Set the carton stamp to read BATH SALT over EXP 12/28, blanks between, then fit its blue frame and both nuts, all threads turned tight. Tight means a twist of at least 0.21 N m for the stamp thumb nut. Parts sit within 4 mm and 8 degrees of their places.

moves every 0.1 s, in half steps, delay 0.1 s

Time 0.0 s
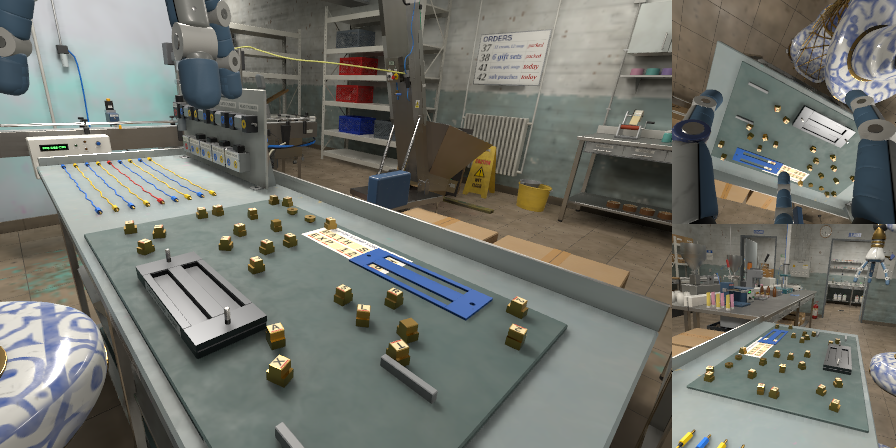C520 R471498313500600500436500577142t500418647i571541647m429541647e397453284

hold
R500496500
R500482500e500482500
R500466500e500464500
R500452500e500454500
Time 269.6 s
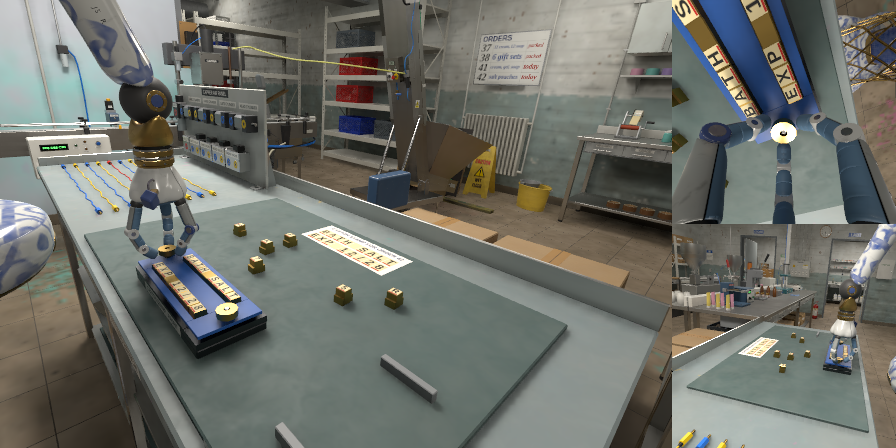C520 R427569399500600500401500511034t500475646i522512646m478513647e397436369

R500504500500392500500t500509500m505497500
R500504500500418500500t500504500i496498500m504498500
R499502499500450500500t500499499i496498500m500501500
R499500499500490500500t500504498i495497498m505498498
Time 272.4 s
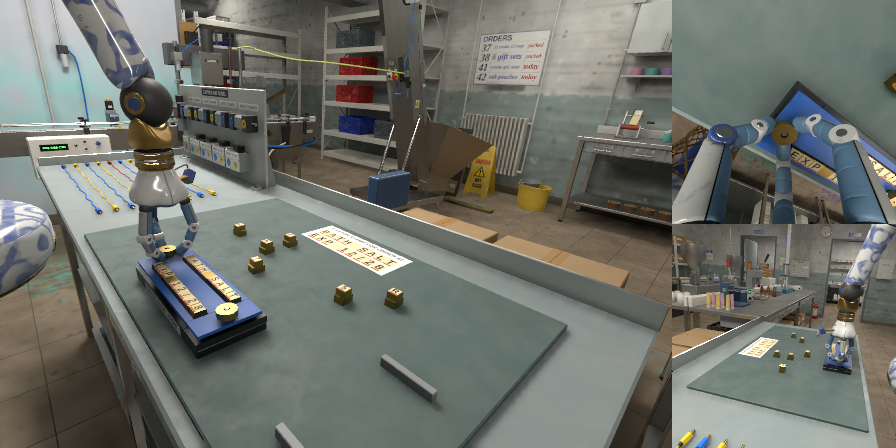C520 R427570399499600500568501427023t500481646i517510646m483509646e385437396

R500498500499618499500
R500498500499620499500
R501498499499620499500
R501498499500620500500
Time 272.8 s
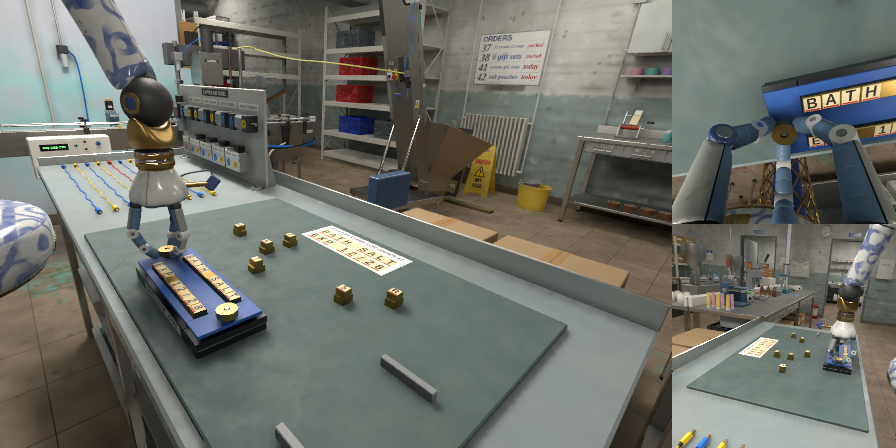C520 R427570399500600500478500402023t500480646i517510646m483509646e381441405

R501498499501618499500
R501498499501616499500
R501498499499608499500
R500496500499582501500
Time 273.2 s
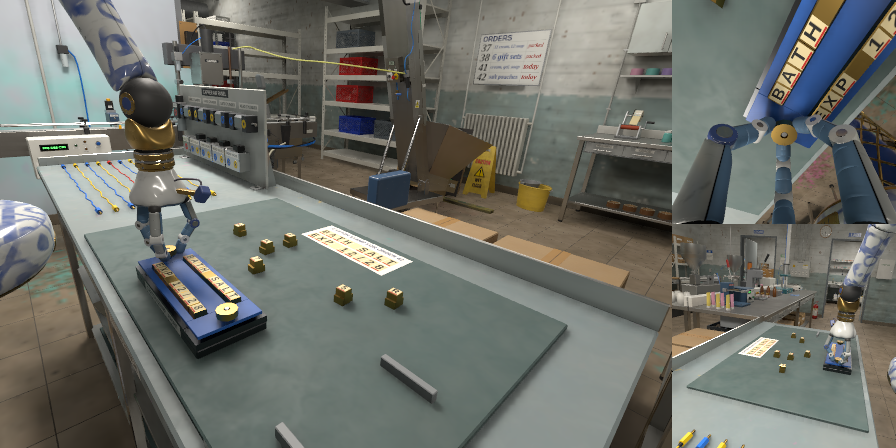C520 R427570399500600500414500450023t500481646i517510646m483509646e377445413

R499496499500552500500
R500498497500524500500
hold
hold
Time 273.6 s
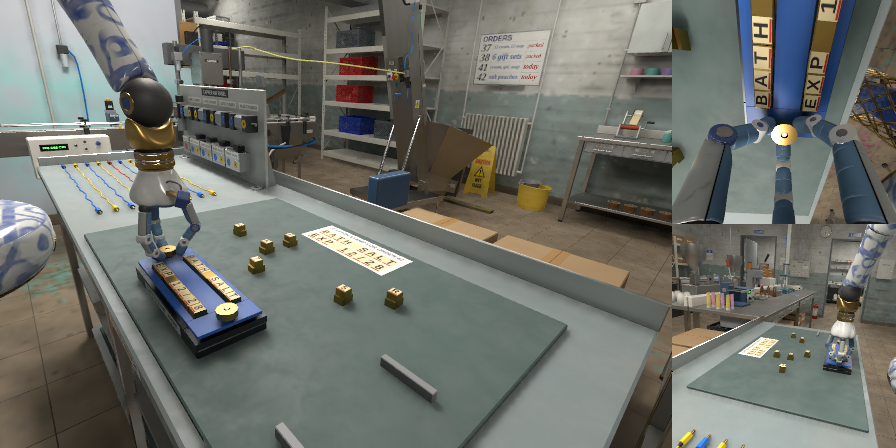C520 R427570399500600500404500472023t500481646i517510646m483509646e376446415

R499496499500484500500t500508497i491494496m510494495
R499494499500464500500t500503499i497498499m504498499
R500492497500432500500t500499500i501500500m500501500
R500492497500406500500t500499500i501500500m499501500
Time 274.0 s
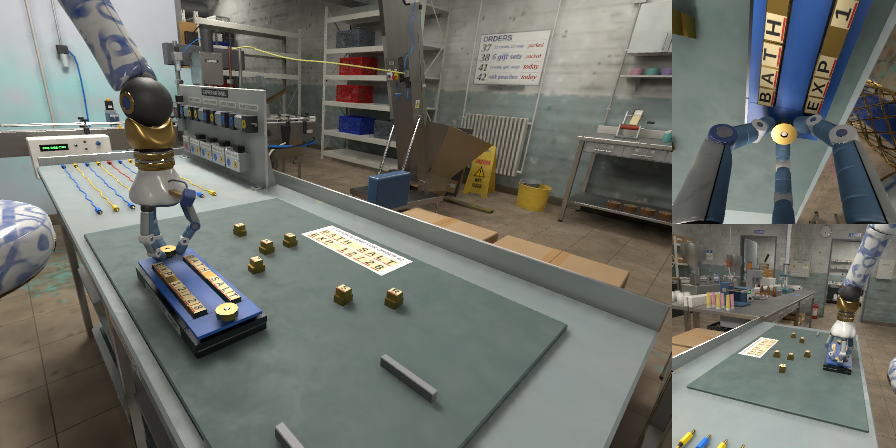C520 R427570399500600500414500449026t500479647i517511646m481509647e377444412

R500494500500388500500t500498499i502501499m500501499
R500498500499382501500t500498499i502501499m499501499
R500500500499382501500t500497500i503501500m498502500
R500500500500380500500t500498500i502501500
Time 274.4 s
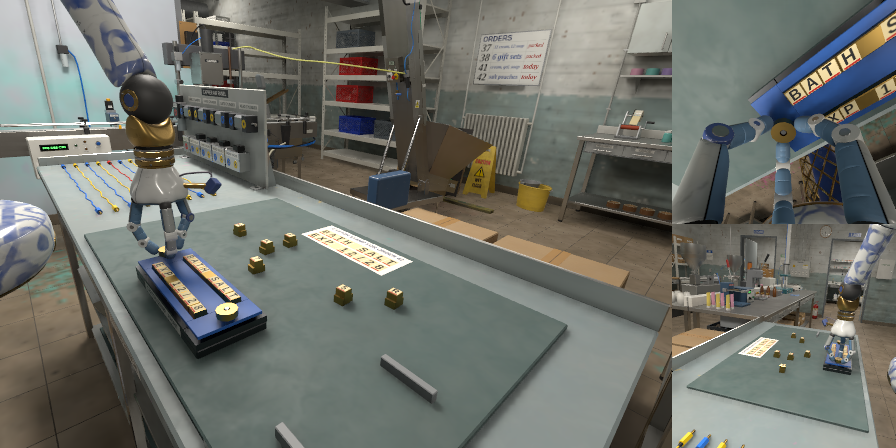C520 R427569399499600500479499402030t500477646i520512646m480511646e380440404

R500498500500380500500
R500500500500382500500t500499500i501500500m499501500
R500500500500382500500i501500501m499501500
R500500500501382501500e514492472
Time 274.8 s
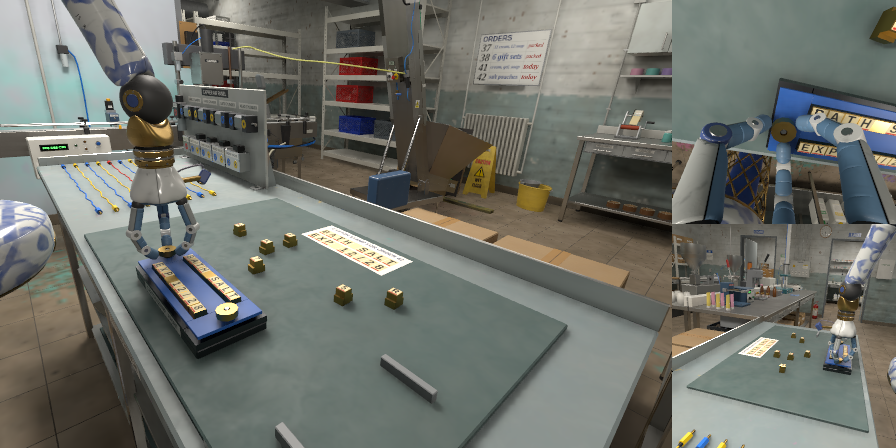C520 R427569399500600500560500420033t500475646i521512646m478512646e384437397

R500498500500382500500
R500500500500382500500
R500500500499382501500
R500500500499380501500
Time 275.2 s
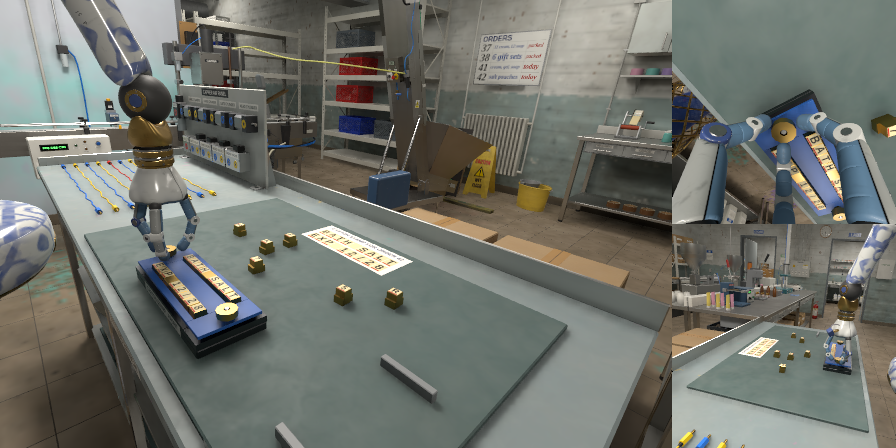C520 R427569399500600500600500493034t500475646i522512647m478512647e386436391

R500500500500380500500
R500500500500382500500
R500498500499382501500
R500498500499382501500
